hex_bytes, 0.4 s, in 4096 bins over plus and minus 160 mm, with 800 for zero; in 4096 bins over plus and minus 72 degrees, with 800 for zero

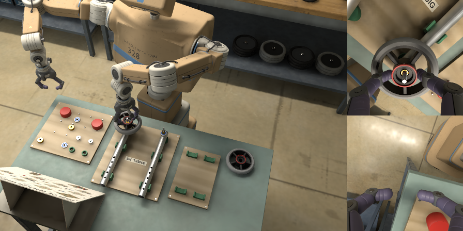R -586 1297 1108, 0 100 0, 100 0 -7, 37, tips 0 -27 130, 0 27 130. L -193 1255 889, 0 100 0, -87 0 -49, 37, tips 0 26 145, 0 -28 146. Base. Camera 1344, 1 81 59, 100 -1 0

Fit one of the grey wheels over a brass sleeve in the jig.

800800800800800800B408008008008008008007FF801804800800800A1180097D8708005F58CF800800800
